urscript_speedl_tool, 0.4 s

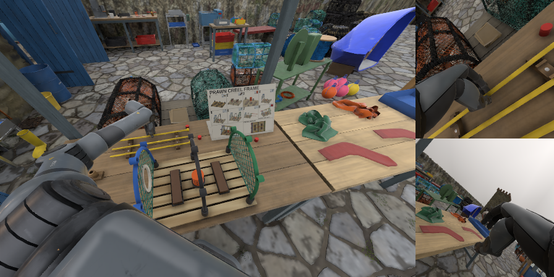R 634 325 39, 40 74 53, 44 -67 60, 46, tips 17 15 123, 26 78 125, 6 78 125, -15 79 121. L -342 617 593, 6 95 -30, 21 -31 -93, 5, tips 17 -34 123, 24 -56 124, 6 -56 124, -13 -54 121. Base. Camera 657, 0 74 67, 100 0 0

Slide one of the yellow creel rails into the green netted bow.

speedl(in_tool([0.000, 0.000, 0.000, 0.00, 0.00, 0.00]), a=5) # right
rq_move(131) # right
set_thumb([0.000, 0.000, 0.000]) # right
set_index([0.000, 0.000, 0.000]) # right
set_middle([0.000, 0.000, 0.000]) # right
set_ring([0.000, 0.000, 0.000]) # right
speedl(in_tool([-0.002, 0.079, -0.199, 0.01, 0.01, -0.01]), a=5) # left
rq_move(255) # left
set_thumb([0.000, 0.000, 0.000]) # left
set_index([0.000, 0.000, 0.000]) # left
set_middle([0.000, 0.000, 0.000]) # left
set_ring([0.000, 0.000, 0.000]) # left
set_base([0.000, 0.000, 0.000])
